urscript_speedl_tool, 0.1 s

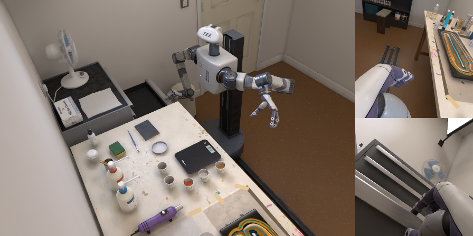R -214 1548 1896, -82 32 -47, -28 -95 -16, 9, tips 16 30 124, 15 64 125, 6 45 62, -10 43 56, -22 42 51. L 345 1057 1076, -53 67 -52, -74 -7 67, 96, tips 15 12 123, 21 -106 124, 4 -106 125, -13 -107 122, -28 -104 102. Base. Camera 1614, -6 68 73, 100 8 0

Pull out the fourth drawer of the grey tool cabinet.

speedl(in_tool([-0.002, -0.003, -0.010, 0.00, 0.00, 0.00]), a=5) # right
rq_move(255) # right
set_thumb([-0.010, -0.122, 0.031]) # right
set_index([-0.020, 0.130, 0.031]) # right
set_middle([0.000, 0.000, 0.000]) # right
set_ring([0.000, 0.000, 0.000]) # right
set_little([0.000, 0.000, 0.000]) # right
speedl(in_tool([0.000, 0.000, 0.000, 0.00, 0.00, 0.00]), a=5) # left
rq_move(0) # left
set_thumb([0.000, 0.000, 0.000]) # left
set_index([0.000, 0.000, 0.000]) # left
set_middle([0.000, 0.000, 0.000]) # left
set_ring([0.000, 0.000, 0.000]) # left
set_little([0.000, 0.000, 0.000]) # left
set_base([0.000, 0.000, 0.00])
